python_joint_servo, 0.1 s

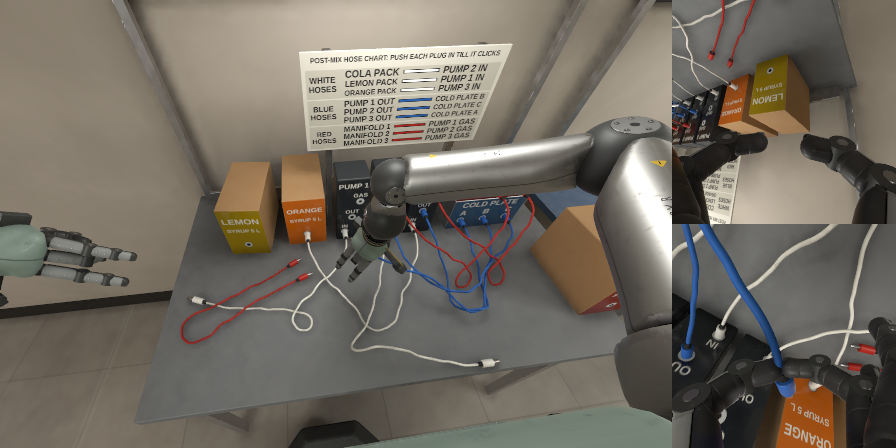R joints 93 34 -107 113 -71 -25 41, 538 -142 160, 37 -2 -93, -55 80 -23, 0, tips 0 -11 129, 23 78 145, 0 5 131, -23 78 145. L joints 127 100 -114 123 -63 8 -7, 491 389 332, 54 -38 -75, 58 82 0, 25, tips 0 22 129, 23 -103 129, 0 -21 130, -23 -102 129. Torso joints 811. Base. Camera 132 -9 736, 66 -9 -75, -13 -99 0
right.servo_j([1.622, 0.593, -1.873, 1.981, -1.238, -0.442, 0.723])
right.gripper.move(0.000)
right.move_thumb(0.000, -0.011, 0.129)
right.move_index(0.023, 0.078, 0.145)
right.move_middle(0.000, 0.005, 0.131)
right.move_ring(-0.023, 0.078, 0.145)
left.servo_j([2.222, 1.744, -1.990, 2.150, -1.091, 0.148, -0.119])
left.gripper.move(0.025)
left.move_thumb(0.000, 0.022, 0.129)
left.move_index(0.023, -0.103, 0.129)
left.move_middle(0.000, -0.021, 0.130)
left.move_ring(-0.023, -0.102, 0.129)
torso.move(0.811)
base.move(0.000, 0.000, 0.000)

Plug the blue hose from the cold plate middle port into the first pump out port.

right.servo_j([1.698, 0.445, -1.971, 1.889, -1.266, -0.392, 0.956])
right.move_thumb(0.000, 0.009, 0.113)
right.move_index(0.023, 0.077, 0.145)
right.move_middle(0.000, -0.025, 0.103)
right.move_ring(-0.023, 0.077, 0.145)
left.servo_j([2.221, 1.745, -1.992, 2.150, -1.088, 0.148, -0.122])
torso.move(0.812)
